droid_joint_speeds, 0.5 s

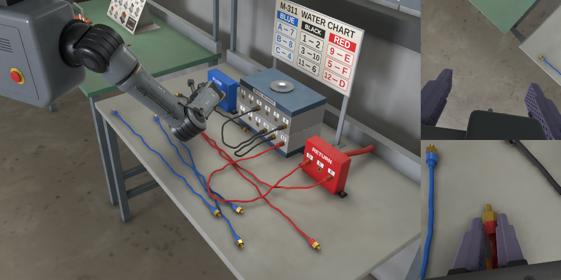R joints 20 36 -28 79 -51 -11 -154, 547 -198 800, 39 59 -70, 83 -55 1, 18. L joints 143 -3 132 71 78 61 -144, 535 396 1315, 0 0 -100, 0 -100 0, 94. Torso joints 463. Base. Camera -764 -975 1771, 72 36 -59, 44 -90 -1

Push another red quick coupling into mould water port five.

[-0.05, 0.12, 0.17, 0.24, -0.18, -0.04, 0.21, 1.00, 0.00, -0.01, -0.01, 0.01, 0.00, -0.01, -0.01, 0.00, 0.002, 0.000, 0.000, 0.000]
